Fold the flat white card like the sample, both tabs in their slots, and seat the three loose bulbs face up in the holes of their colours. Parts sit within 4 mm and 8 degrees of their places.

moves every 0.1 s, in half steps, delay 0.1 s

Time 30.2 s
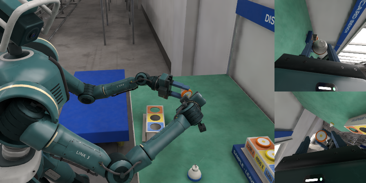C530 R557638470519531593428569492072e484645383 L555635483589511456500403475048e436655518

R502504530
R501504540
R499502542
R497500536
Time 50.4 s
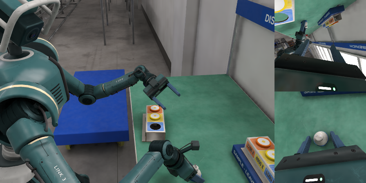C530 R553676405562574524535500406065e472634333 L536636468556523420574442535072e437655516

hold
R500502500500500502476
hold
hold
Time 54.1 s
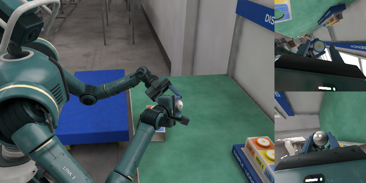C530 R542635457553527580505594465048e473651357 L538635463556523420574442535065e439654514

L508496473
L505496488
L502498496
hold
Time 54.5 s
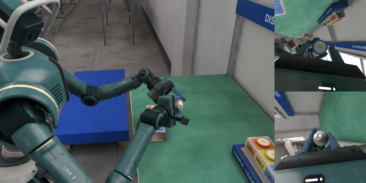C530 R542635457553527580505594465048e473651357 L540634457556523420574442535065e442653511

L498500500500500500476
hold
hold
hold
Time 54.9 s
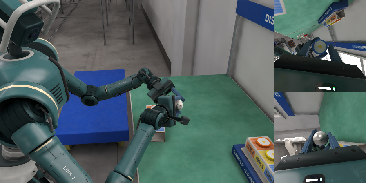C530 R542635457553527580505594465048e473651357 L540634457556523420574442535054e441653511

hold
hold
L500500500500500500492
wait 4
R500500500500500500518
hold
hold
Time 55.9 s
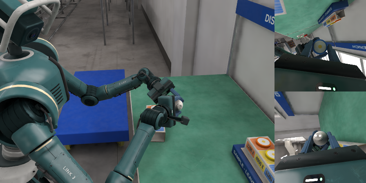C530 R542635457553527580505594465048e473651357 L540634457556523420574442535049e441653511

hold
hold
hold
R502498494 L497504510502500498500
R501494482 L490512531506504496500
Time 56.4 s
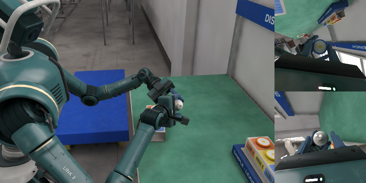C530 R542635457553527580505594465066e473651357 L540634457556523420574442535049e441653511

R500488470 L480516535519512487500
R499484460 L472514524536524471500e496490528
R502482448498500500500 L465508508548532463500e502484530
R502484436494500498500 L462508503553536460500e504480534
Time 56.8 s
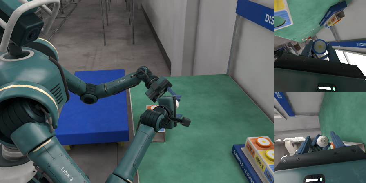C530 R542632451553527580505594465066e473649352 L536637463552529419569431520049e440653516

R501492434484498495500 L464508503553536460500
R500504438471496492500 L464508504553536460500
R500512444463494491500 L464508504553534460500
R500518448459492489500 L464508506555536458500
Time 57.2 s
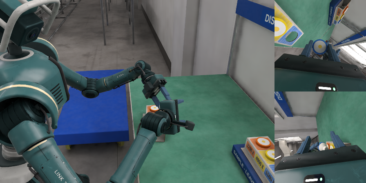C530 R542631438553534577508589455066e472642340 L529639463542546422545415474049e440649523

R501520452459492489500 L466508506555536458500
R501520458461494489500 L468506506553534460500
R501516462467496490500 L468506506551534460500
R500514468473496492500e503472482 L468506508553536460500
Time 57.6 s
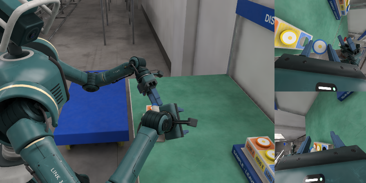C530 R542635428553551568518571432066e473634333 L522641464541563434509425434049e440644530

R500510476480496495500 L468506506553536460500
R501506482484498495500 L470504506553536460500
R501504490490500497500 L470504508551534460500
R500502496 L472502508550532462500
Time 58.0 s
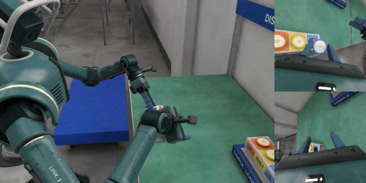C530 R542637422554559560522559422066e473629331 L515642466546573450471459413049e440639536

L476502506542526469500
L484500503531520478500
L490500503519512487500
hold
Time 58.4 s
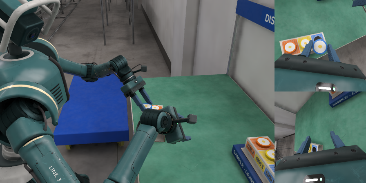C530 R542637421555560559523557421066e473629330 L510643467555575463449496414049e438636540

hold
hold
L515510489
L531524480
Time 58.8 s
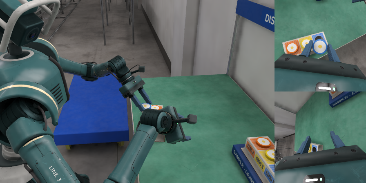C530 R542637421555560559523557421066e473629330 L509643467556575465447500415049e438635541

L544538473
L548546469
L534554476
L517554487
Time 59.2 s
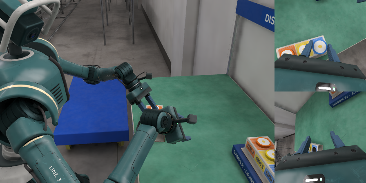C530 R542637422555560559523557421066e473629330 L518650462556575465447500415049e442638535

L506548498
L502538500
L500532500
L500524500500502500511
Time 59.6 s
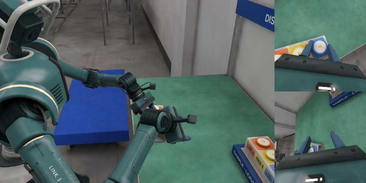C530 R542637422555560559523557421066e473629330 L520660460556575464447500415049e440642533

L498514500
L498508500500500500500
hold
hold
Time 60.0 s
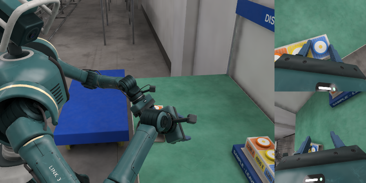C530 R542637422555560559523557421066e473629330 L521662461557574464447500415059e439643533

hold
L498488498
L496464498
L492432503
L480416507
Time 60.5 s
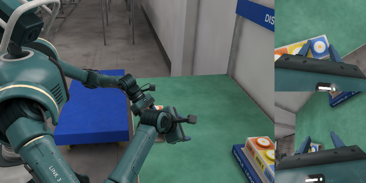C530 R542637421555560559523557421066e473629330 L520659461556574464447500416060e440641533

L459416517
L439426522
L432436525
L435446523
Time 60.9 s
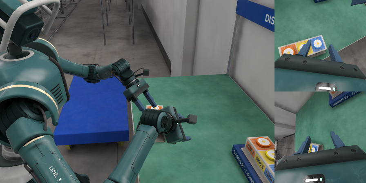C530 R542637422555560559523557421066e473629330 L512642464557574464446500416060e441636538

L449458518e489490519
L467470512
L482484505
hold
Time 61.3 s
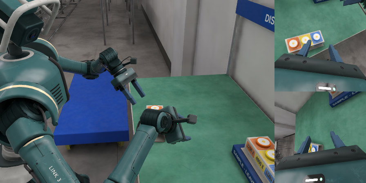C530 R542637422555560559523557421066e473629330 L501633467557574464446500416060e439633542

L500500500
hold
hold
hold
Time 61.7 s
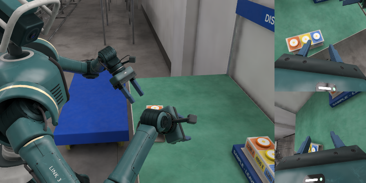C530 R542637422555560559523557421066e473629330 L500632468556575464446500416060e439633543

hold
hold
hold
hold
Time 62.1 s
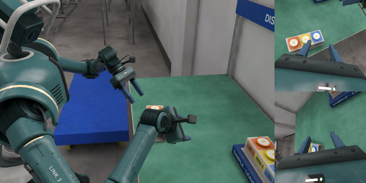C530 R542637422555560559523557421066e473629330 L500632468556575464446500416060e439633543

hold
hold
hold
hold
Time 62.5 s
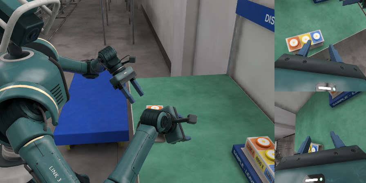C530 R542637422555560559523557421066e473629330 L500633468556575464446500416060e439633543

done
